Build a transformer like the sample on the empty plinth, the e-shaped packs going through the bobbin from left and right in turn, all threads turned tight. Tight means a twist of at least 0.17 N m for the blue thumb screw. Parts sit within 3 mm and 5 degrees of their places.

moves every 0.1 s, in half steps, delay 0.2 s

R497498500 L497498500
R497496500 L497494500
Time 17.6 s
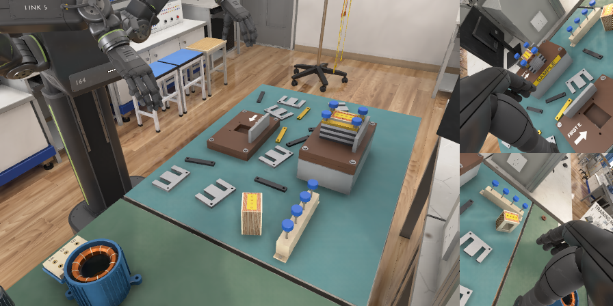C536 R448588418500600500575500433081t513490603i518589604m503590605r489590602l476588586e355544421 L501583503500600500425500567080t513510603i518411604m503410605r489410602l476412586e459535590

R497484500e503486500 L497484500e501484496
R499468501e503470500 L499468501e501468499
R497448503e503452500 L499448501e501452499
R497434503e501444501 L497434503e500444497
R496432501e501442501 L496430501e500442497
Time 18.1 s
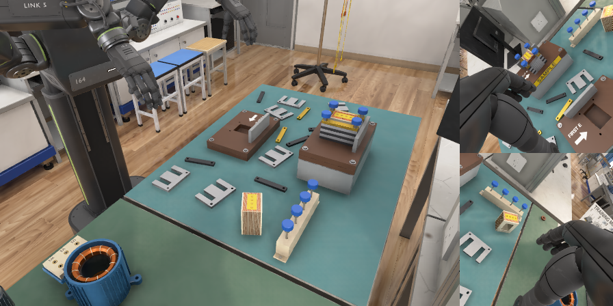C536 R448586418500600500575500433081t513490603i518589604m503590605r489590602l476588586e355542421 L501581503500600500425500567080t513510603i518411604m503410605r489410602l476412586e459533590

R497436500e501444501 L497434500e500442497
R497440500e503444500 L497440500e501444496
R497444500e503446500 L497444500e501444496
R497444500e503446500 L497446500e501444496
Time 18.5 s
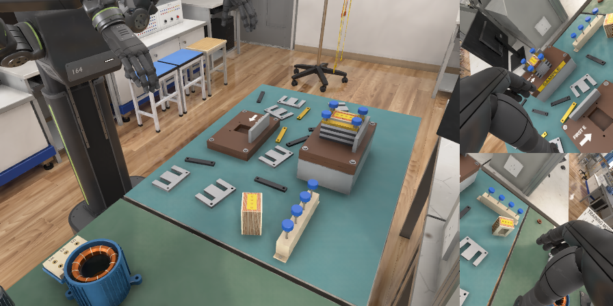C536 R448576418500600500575500433081t513490603i518589604m503590605r489590602l476588586e355533421 L501571503500600500425500567080t513510603i518411604m503410605r489410602l476412586e459524590

R497444500e503446500 L497444500e500444497
R497444500e503446500 L497444500e503444497
R499444501e503446500 L497442500e503444497
R499448501e504446499 L496446501e503444497
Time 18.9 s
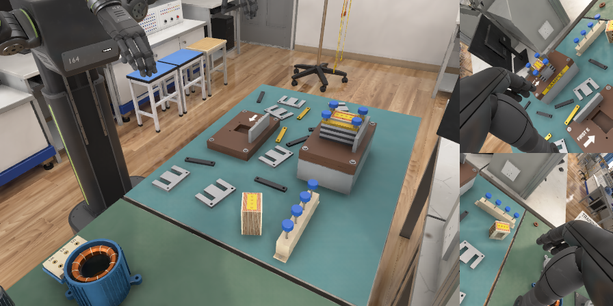C536 R448567418500600500575500433081t513490603i518589604m503590605r489590602l476588586e355524421 L501563503500600500425500567080t513510603i518411604m503410605r489410602l476412586e459515590

R499458501e503450497 L497458503e504448499
L497474503
L499488501
hold
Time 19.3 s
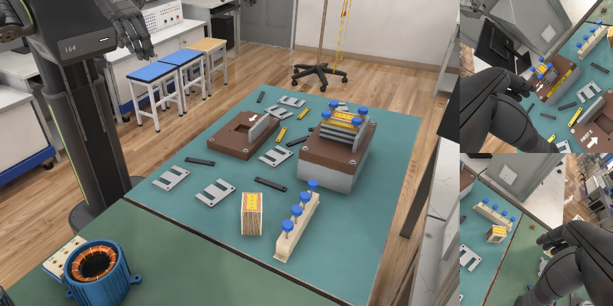C536 R448559418500600500575500433081t513490603i518589604m503590605r489590602l476588586e355516421 L501554503500600500426500567080t513510603i518411604m503410605r489410602l476412586e459507590

hold
hold
hold
hold
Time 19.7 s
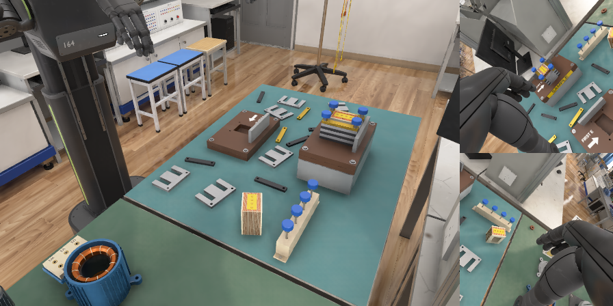C536 R448558418500600500575500433081t513490603i518589604m503590605r489590602l476588586e355513420 L502553503500600500425500567080t513510603i518411604m503410605r489410602l476412586e459504590

L501502510
L514510528501498499500
L529528558
L543550589503496497500
L549578612504498499500e516594585
